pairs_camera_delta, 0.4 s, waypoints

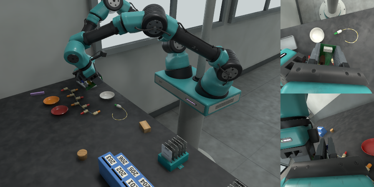R -294 -76 1149, 6 53 -85, -90 40 19, 9. L -212 -72 1159, 44 58 69, 31 62 -72, 39. Camera 693, 0 -86 -51

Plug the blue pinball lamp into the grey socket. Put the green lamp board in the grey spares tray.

R: position x=+6 y=+2 z=+4 rotation rx=+0.9 ry=+1.3 rz=-0.8 grip=-3 | L: position x=-2 y=-1 z=-2 rotation rx=-0.1 ry=-0.5 rz=+0.7 grip=-10
